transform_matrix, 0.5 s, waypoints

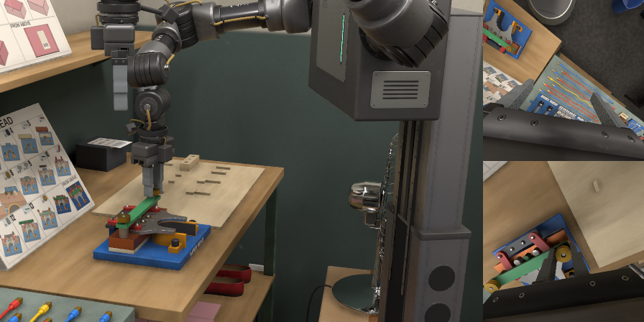R 496 -182 104, 0 0 -100, -63 -77 0, 27. L 572 272 421, 0 0 -100, 0 100 0, 110. Base. Camera 580 1498 665, -17 -95 -28, -99 16 3
right matrix: 0.775 -0.632 0.001 0.496 -0.632 -0.775 0.001 -0.182 0.000 -0.002 -1.000 0.104; gripper: 0.027
left matrix: -1.000 0.001 -0.002 0.572 0.001 1.000 0.000 0.272 0.002 0.000 -1.000 0.421; gripper: 0.110
base: 0.000 0.000 0.000

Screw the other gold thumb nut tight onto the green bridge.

right matrix: -0.256 -0.967 0.001 0.495 -0.967 0.256 -0.001 -0.180 0.001 -0.001 -1.000 0.104; gripper: 0.000
left matrix: -1.000 0.001 -0.001 0.572 0.001 1.000 0.000 0.272 0.001 0.000 -1.000 0.422
